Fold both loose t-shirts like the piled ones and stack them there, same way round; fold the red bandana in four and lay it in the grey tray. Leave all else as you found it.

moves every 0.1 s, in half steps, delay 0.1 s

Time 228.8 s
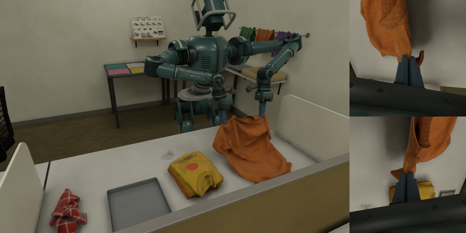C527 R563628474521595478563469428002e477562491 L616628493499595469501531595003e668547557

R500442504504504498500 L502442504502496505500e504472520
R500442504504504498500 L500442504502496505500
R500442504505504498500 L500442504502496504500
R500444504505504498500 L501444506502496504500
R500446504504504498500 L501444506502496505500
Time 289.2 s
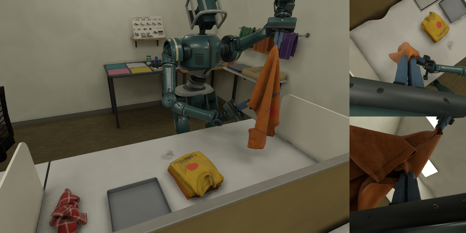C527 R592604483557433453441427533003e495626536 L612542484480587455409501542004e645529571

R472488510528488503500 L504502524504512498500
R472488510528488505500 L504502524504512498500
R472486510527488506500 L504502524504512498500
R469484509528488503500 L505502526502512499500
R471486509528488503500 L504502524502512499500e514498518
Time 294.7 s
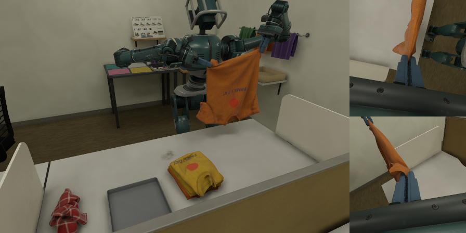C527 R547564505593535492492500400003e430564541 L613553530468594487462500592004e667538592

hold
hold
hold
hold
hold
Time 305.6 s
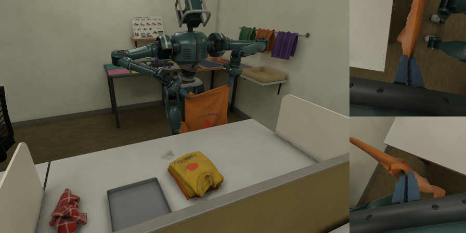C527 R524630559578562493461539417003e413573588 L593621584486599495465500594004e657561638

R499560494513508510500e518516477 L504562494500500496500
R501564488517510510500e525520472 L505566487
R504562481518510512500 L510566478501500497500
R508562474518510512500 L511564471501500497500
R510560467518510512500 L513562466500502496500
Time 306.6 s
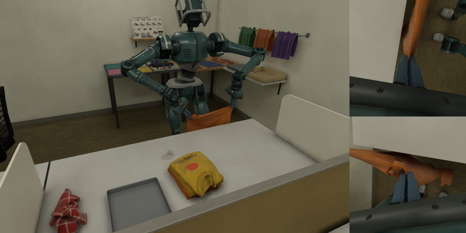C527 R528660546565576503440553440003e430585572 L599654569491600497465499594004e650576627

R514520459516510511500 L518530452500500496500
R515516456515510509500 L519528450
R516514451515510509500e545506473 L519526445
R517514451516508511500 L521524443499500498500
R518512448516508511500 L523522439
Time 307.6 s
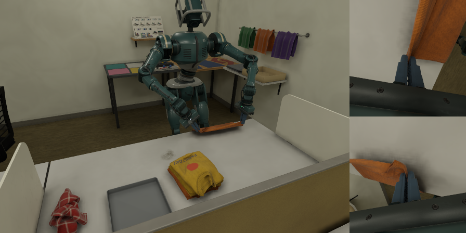C527 R537667521553583517424555466003e457592559 L610666541494600499465499594004e632585609

R507500477504504505500 L511500475
hold
L502500499
R498500501
hold
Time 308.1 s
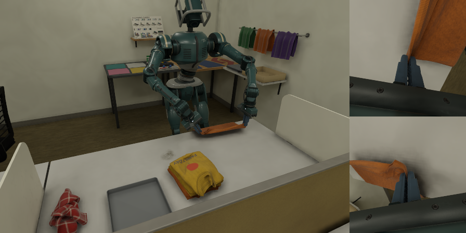C527 R539667516551584519422555471003e465592557 L612666535495600498465500594004e626586606

hold
hold
hold
hold
hold
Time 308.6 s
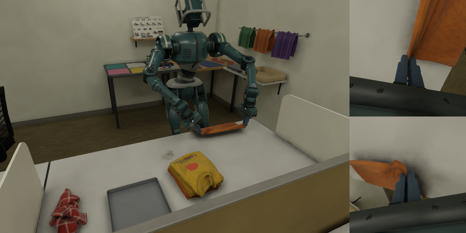C527 R539667516551584519421555471003e465592557 L612666535495600498465500594004e626586606

hold
hold
hold
hold
hold
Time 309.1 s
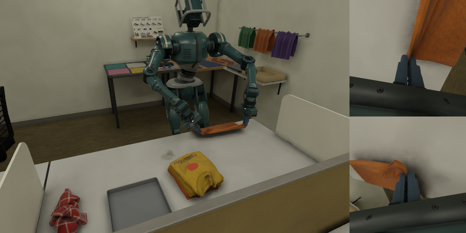C527 R539667516551584519421555471003e465592557 L612666535495600498465500594004e626586606

hold
hold
hold
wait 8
R500500500498500505500 L502500499
R502502499494500511500 L504502498501500497500
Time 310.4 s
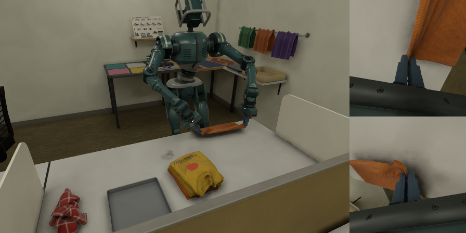C527 R539667516551584519421555471003e465592557 L612666535495600498465500594004e626586606

R504502498490500517500 L504502500
R504502498488502523500e516470486 L504502500501502497500
R504500498487502525500 L506502499500502496500
R504500498487502525500 L505502498
R503500497489502525500 L505502498501500497500
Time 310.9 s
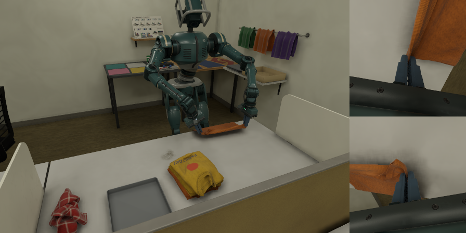C527 R540668516537592511414539467003e468587555 L613667534497600499465500594004e625586605

R503500497489500525500 L505504498501500497500
R504500498487500525500 L506504499500500496500
R502500499487502525500 L506502499
R502500499490502522500 L505500498501500497500
R501500497494500516500 L505502498
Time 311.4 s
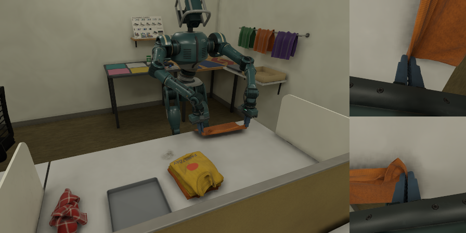C527 R541668516515599501407515465003e476582553 L614667534499600499465501594004e624587605

R499500498497500508500
hold
hold
hold
hold
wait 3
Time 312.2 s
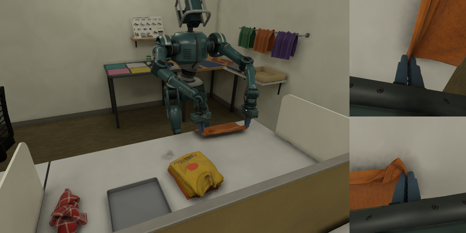C527 R542668515509600498406507465003e479581553 L615668534500600500465500594004e623587604

B504500500
B514500500
B529500500
B544500500
B554500499
B559499499
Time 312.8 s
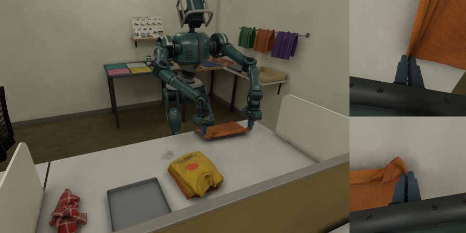C527 R545668506509600498406507465003e483581542 L618667524500600499465500594004e627587594

B560499499
B555500500
B546500500
B534500500
L499496503 B520500500
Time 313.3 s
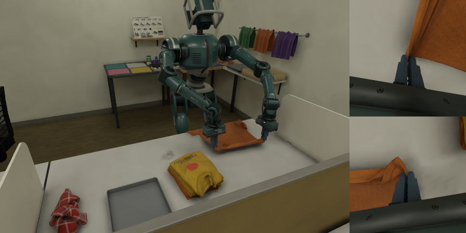C527 R556668477509600498406507466003e493581515 L629668495500600500465500594004e636587566

hold
B500500500
B500500500
B502500500
B504500500
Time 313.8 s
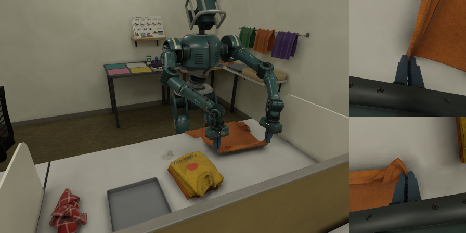C527 R557668473509600498406508466003e495581510 L630667491500600500465500594004e638587561

B505500500
B506500500
B507500499
B508500499
B508500500
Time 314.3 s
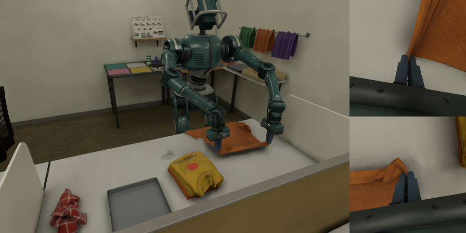C527 R558668470509600498406507466003e496581507 L631667488500600500465500594004e639587558

B508500500
B509500500
B509500500
B510500500
B510500500
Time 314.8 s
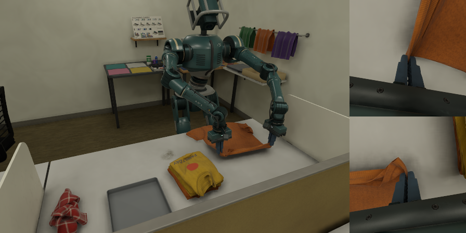C527 R559668466509600498406507466003e497581503 L632667484500600500465500594004e641587554

B511500500
B511500500
B511500500
B511499500
B511499500
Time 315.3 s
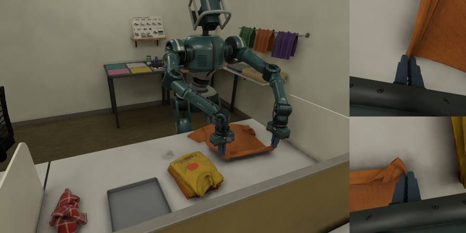C527 R561668461509600498406507466003e499581498 L634668479500600500465500594004e643587549

B511500500
B510500500
R500500500 B510500500
B510500500
B510500500
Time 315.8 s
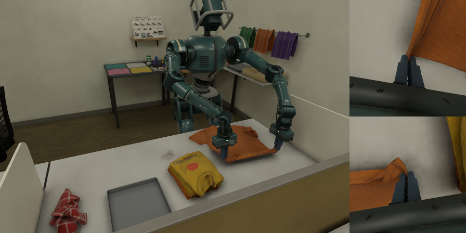C527 R563668455509600498406507466003e501581492 L636667473500600500465500594004e645587543

B509500500
B508500500
B507500500
B507500500
B506500500
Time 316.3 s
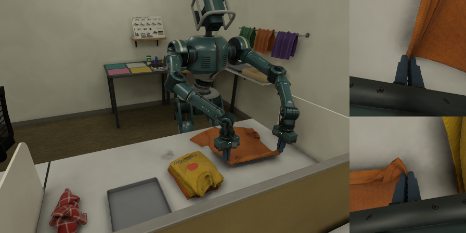C527 R565668451509600498406507466003e503581488 L638667469500600500465500594004e646587539

B506500500
B505500500
B504500499
hold
B501500500
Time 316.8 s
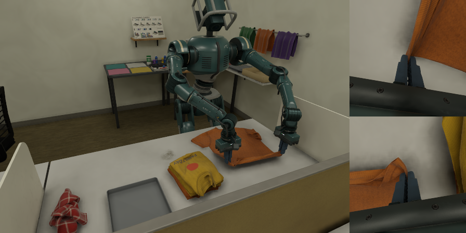C527 R566668448509600498406507466003e503581485 L639668466500600500466500594004e647587536

hold
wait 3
R500500500 L500500500
hold
hold
hold
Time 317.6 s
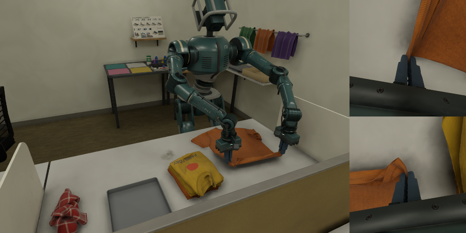C527 R566668448509600498406507466003e504581485 L639667466500600500466500594004e647587536

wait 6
R500500500 L500500500
hold
hold
hold
hold
R499508498498502501500 L501508493492500497500
R498516495496504500500 L501518487484500494500
R498520495494506501500 L502524486480500494500
R497520493495508502500 L502522486479500492500
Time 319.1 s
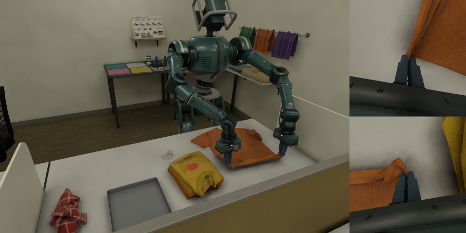C527 R566670447509600496406507467003e504582485 L639669464502600494465506594004e648588537

R498520495495506502500 L502520486481500491500
R498518495495506502500 L502518486483500492500
R498514496495504502500 L501516488487500495500
R498510496496504500509 L500512491489500496510
R497506497 L503506492492500497508
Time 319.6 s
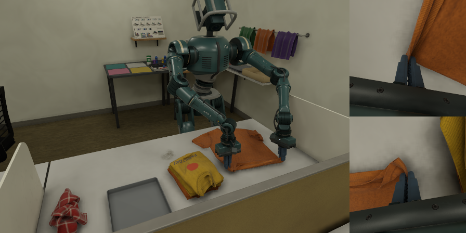C527 R566675446507599491404504472003e506584486 L639675460508597478466524591004e650589539

R495502498500500500514 L504502494495500498510
R497498499 L503500492495500498500
R495496498500500500504 L502498490495500498509
R495496498 L503496488495500498500
R495496498 L504496485
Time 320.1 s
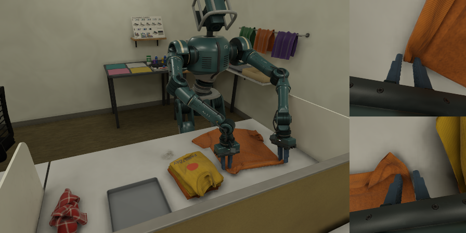C527 R564675445507599490404504473022e504584486 L640675458510596472467529590022e651590539

R492496497 L504496485496500500500
R491496495 L504496485495500498500
R492496497 L506496484
R493494499500500500508 L504494485497500499508
R495484498 L504484489497500499500
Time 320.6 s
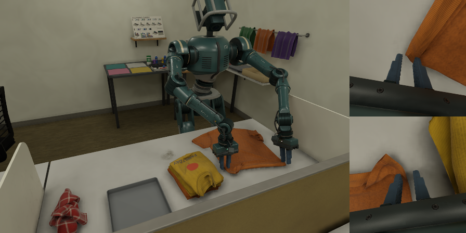C527 R562674445507599490404504473022e503583486 L641674454511594469467533589023e649590538

R497470499 L504470494
R498456501 L501456502
R498446501e486462493 L499446507
R500436500 L497436508
R500432500 L497432508
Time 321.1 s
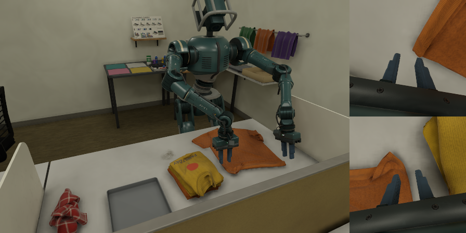C527 R562663444507599490404504473030e499578485 L641663454512594468468534588030e652585538

R500436500 L495434509
R500444500 L496444511
R500466500 L498466505
hold
hold
